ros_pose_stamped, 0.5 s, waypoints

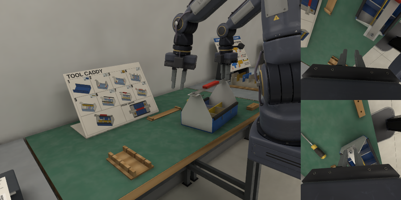R 440 -158 1030, -1 -1 -100, -95 31 1, 18. L 425 209 1062, 13 7 -99, -85 -50 -14, 22. Base. Camera -103 781 1253, 74 -60 -30, -65 -76 -6
right_pose: {position: {x: 0.4401, y: -0.1584, z: 1.0300}, orientation: {x: 0.585, y: -0.811, z: -0.002, w: 0.007}}
right_gripper: {position: 0.0185}
left_pose: {position: {x: 0.4247, y: 0.2088, z: 1.0617}, orientation: {x: -0.866, y: 0.495, z: -0.038, w: 0.062}}
left_gripper: {position: 0.0224}
base: {forward: 0.0000, left: 0.0000, turn_left: 0.000}

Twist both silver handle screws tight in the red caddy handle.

right_pose: {position: {x: 0.4402, y: -0.1587, z: 1.0299}, orientation: {x: 0.585, y: -0.811, z: -0.002, w: 0.007}}
left_pose: {position: {x: 0.4065, y: 0.1348, z: 1.0520}, orientation: {x: -0.841, y: 0.541, z: -0.002, w: 0.000}}
